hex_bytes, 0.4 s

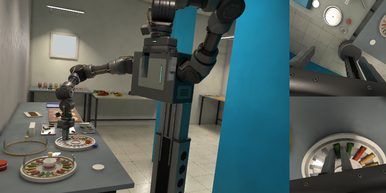R -453 482 1360, 0 100 1, 33 -1 94, 15. L 42 23 740, 0 100 0, -66 0 75, 110. Base. Camera 509, 1 13 99, 100 -9 0

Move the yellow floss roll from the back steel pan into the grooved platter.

8087FF778800800800DDF800800800800800800000800800800
